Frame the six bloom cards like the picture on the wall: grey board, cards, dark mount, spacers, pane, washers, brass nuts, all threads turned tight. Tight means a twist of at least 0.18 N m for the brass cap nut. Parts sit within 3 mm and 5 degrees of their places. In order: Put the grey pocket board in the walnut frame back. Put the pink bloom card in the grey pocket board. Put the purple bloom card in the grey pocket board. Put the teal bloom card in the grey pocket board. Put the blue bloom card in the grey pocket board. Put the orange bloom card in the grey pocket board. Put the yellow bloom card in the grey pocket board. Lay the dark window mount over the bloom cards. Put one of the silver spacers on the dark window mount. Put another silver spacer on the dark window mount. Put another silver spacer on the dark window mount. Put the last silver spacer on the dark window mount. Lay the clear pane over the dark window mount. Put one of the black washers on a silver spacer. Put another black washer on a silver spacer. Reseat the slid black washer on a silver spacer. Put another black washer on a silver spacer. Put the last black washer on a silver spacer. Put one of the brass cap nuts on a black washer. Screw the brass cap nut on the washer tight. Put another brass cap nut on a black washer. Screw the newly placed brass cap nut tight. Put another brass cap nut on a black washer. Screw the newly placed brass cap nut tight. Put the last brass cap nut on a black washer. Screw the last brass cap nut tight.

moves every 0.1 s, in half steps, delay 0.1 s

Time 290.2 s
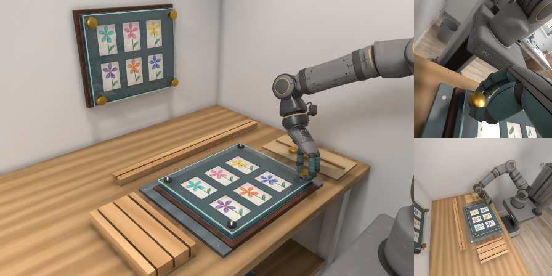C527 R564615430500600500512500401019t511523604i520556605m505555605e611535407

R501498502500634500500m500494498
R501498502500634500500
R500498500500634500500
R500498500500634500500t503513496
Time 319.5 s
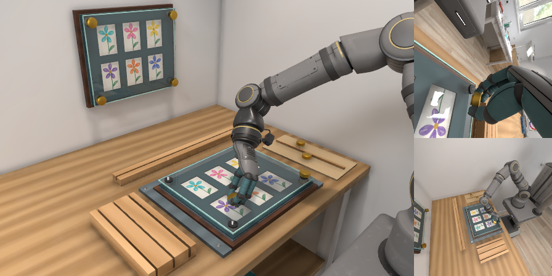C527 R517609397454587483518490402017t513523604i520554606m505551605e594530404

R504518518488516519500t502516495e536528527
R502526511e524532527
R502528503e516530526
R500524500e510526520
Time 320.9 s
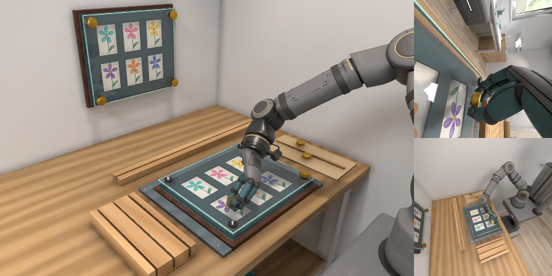C527 R517614400444581482510486402020t514521604i520556606m505552605e600537411

R499498503501500497500t500497500i500502500m500504500
R498488501504500488500t500492500i500507500m500512500
R497478499509500476500t500491500i500506500m500510500
R497470499511498465500t499496500m500506500
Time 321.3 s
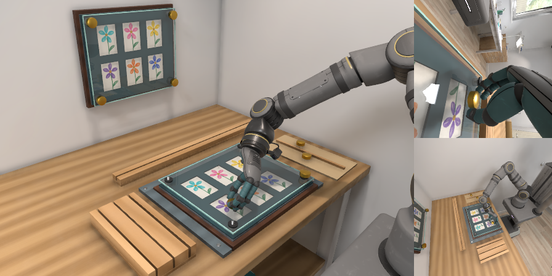C527 R517613400448584484510487401034t513515604i520562606m505562605e598535409

R496468500513496459500t499501500
R494470501515492456500
R494476501517488455500
R496478500518484453500
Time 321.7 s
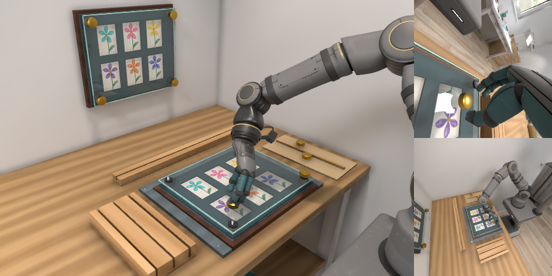C527 R517609400467594488510491401035t513515604i520564606m505563605e592531405

R498482501518482453500
R500490500519484458500i500499499
R500502500516486464500
R500514500511492477500
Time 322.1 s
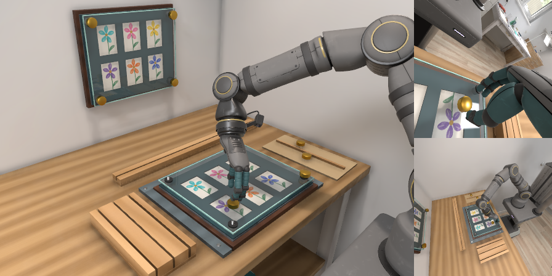C527 R517607400492600497518498402035t513516604i520563605m505563605e582530402

R500524500506496487500
R503520501
R502512499
hold
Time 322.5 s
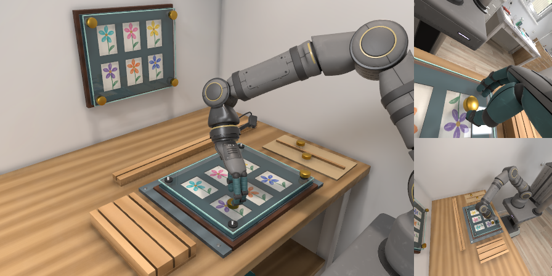C527 R518610400500600500521500402034t513516604i520563605m505563605e577532402

hold
hold
R498508501
R498516501
R498524501
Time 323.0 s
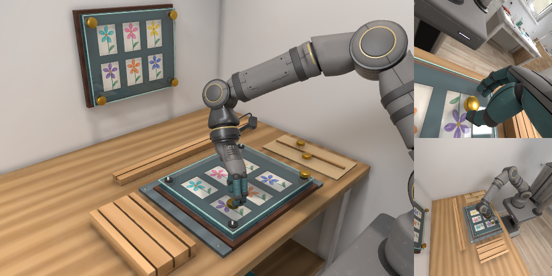C527 R517611400500600500521500402034t513516604i520563605m505563605e577533402

R500526500
R500520500
hold
hold
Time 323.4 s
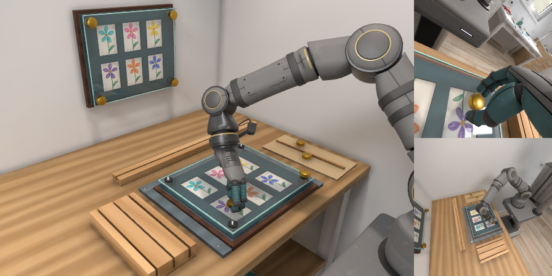C527 R517615400500600500521500402034t513516604i520563605m505563605e576534403

hold
R501500502t500502500i500498500m500497500
Rt500505500i500496500m500495500
Rm500495500
Rt500504500i500496500m500495500
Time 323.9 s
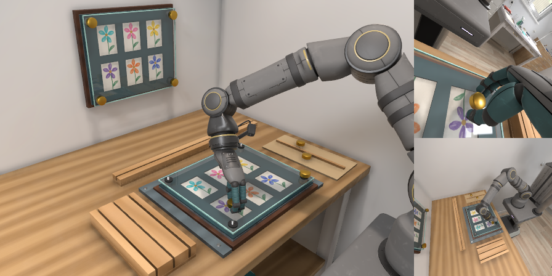C527 R517615400500600500521500402027t513519604i520559605m505559605e576534403

Rt500504500i500496500m500495500
Rt500504500m500495500
Rt500499500i500496500m500499500
R500496500t500499500m500501500
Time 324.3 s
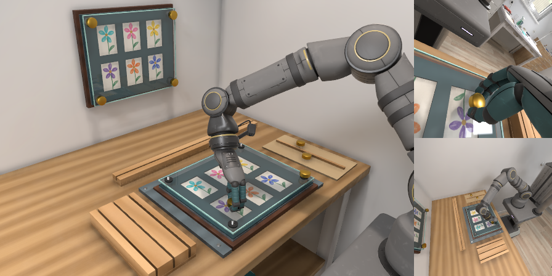C527 R517615400500600500521500402022t513520605i520556605m505556606e576534403

R500480500t500502499i500501500m500499499
R501460497500498500500t501510498i499499500m500495499
R498454478500486500500t501515497i499497499m500493498
R498460454500472500500t501510498m500494498
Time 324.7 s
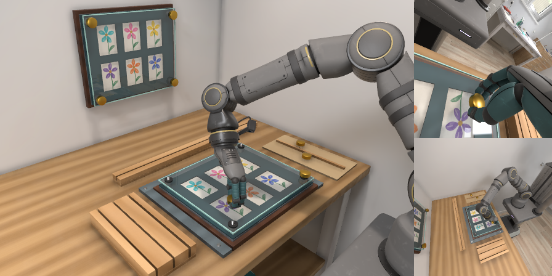C527 R517610399500600500523500403020t513523604i520556605m506555606e577532402

R495470430500460500500t500510498i500495499m499493498
R494480422499456498500t500511497m499492497
R495496435499462498500t500513497i499494499
R498512454499474498500t500513496i499495498
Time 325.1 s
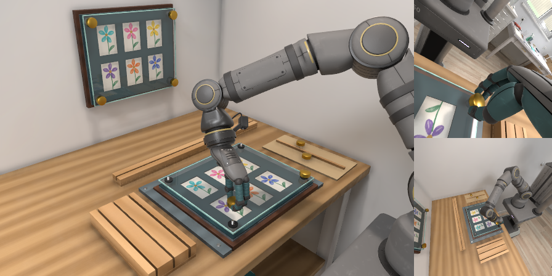C527 R516607388500600500544500410019t513523604i520555605m505555605e573531398

R498516478500486500500t500515496i499494498m500491497
hold
R501504497
hold
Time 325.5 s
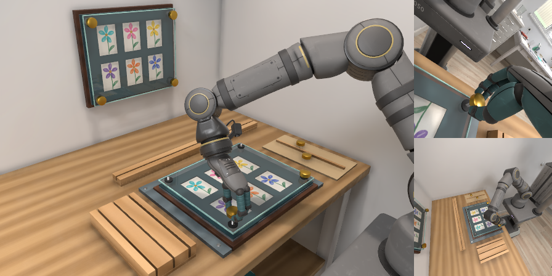C527 R516609385500600500549500413019t513523604i520554605m505555606e572532398

hold
hold
R501500502495500503500
R502504503487500510500
R505510504482500513500
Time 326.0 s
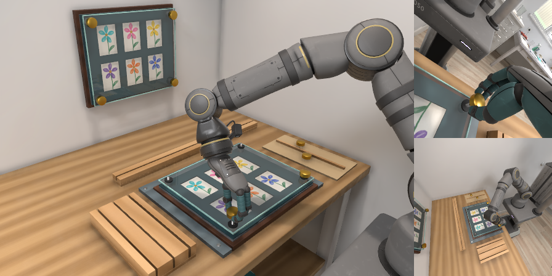C527 R516609385498600498549499413019t513523604i520554605m505555606e572532399

R505512504480500517500
R505512504482500513500
R502512503
R501514502
